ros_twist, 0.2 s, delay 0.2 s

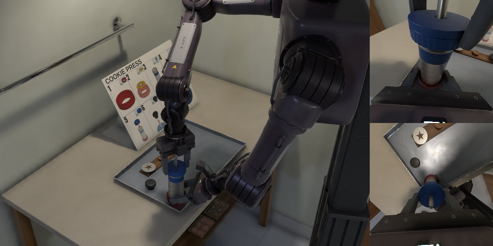R 405 -37 142, 0 0 -100, -78 -62 0, 64. L 402 -37 26, 85 -11 -52, -12 -99 1, 62. Base. Camera 183 1030 1082, 15 -80 -58, -98 -18 0

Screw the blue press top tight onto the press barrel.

right_twist: {linear: {x: 0.001, y: 0.004, z: -0.001}, angular: {x: 0.01, y: 0.00, z: -2.19}}
right_gripper: {position: 0.062}
left_twist: {linear: {x: 0.000, y: 0.000, z: 0.000}, angular: {x: 0.00, y: 0.00, z: 0.00}}
left_gripper: {position: 0.052}
cmd_vel: {linear: {x: 0.000, y: 0.000}, angular: {z: 0.00}}
